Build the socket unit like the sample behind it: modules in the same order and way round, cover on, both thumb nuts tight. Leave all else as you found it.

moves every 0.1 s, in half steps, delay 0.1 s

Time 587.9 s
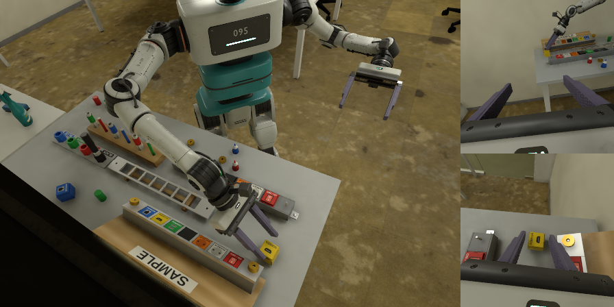C550 R512676316554577465445500416058e422604389 L596656416452532418414501551128e599654538

R504514496 Le504508500
R509526493
R510526495
R508516495500500500500
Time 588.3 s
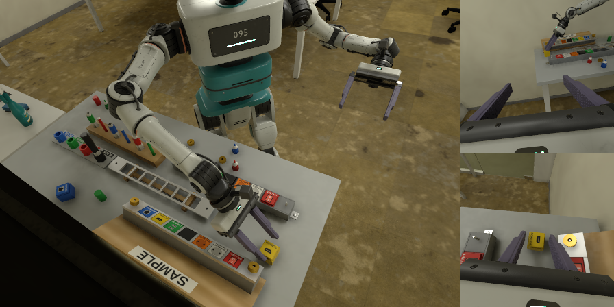C550 R513679316554577465445500417058e424606389 L596656416452532418414501551128e600655538

R502512498
R502504500
hold
R500500500500500500472
hold
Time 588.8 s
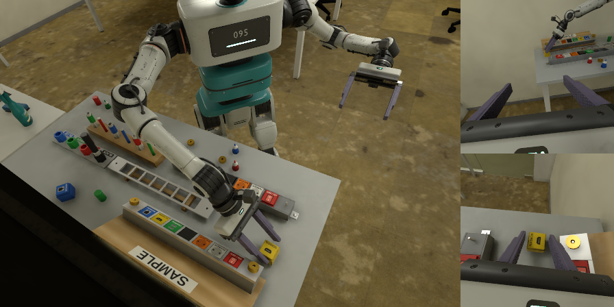C550 R514681315554577465445500416058e426608389 L596656416452532418414501551128e600655538

hold
hold
hold
hold
hold
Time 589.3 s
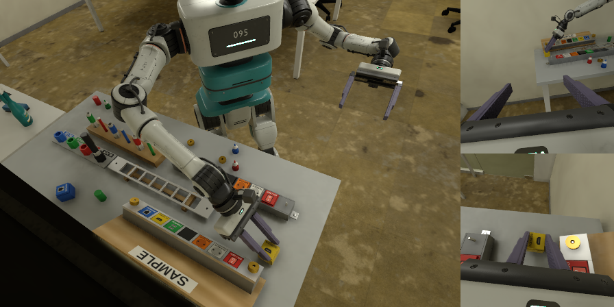C550 R514681315554577465445500416039e426608389 L596656416452532418414501551128e600655538

hold
R495478510
R486452525
R476426546
R466420569
